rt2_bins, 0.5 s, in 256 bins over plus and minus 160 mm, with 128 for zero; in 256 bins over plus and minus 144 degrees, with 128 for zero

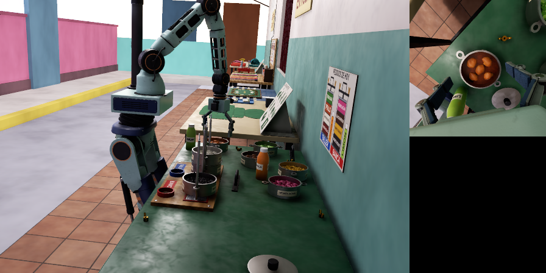R 328 190 82, -1 1 -100, 90 -44 -1, 137. Base. Camera 496 -1684 548, -12 96 -25, 99 14 5

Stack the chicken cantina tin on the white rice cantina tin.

0 128 121 126 128 128 128 0 128 128 128
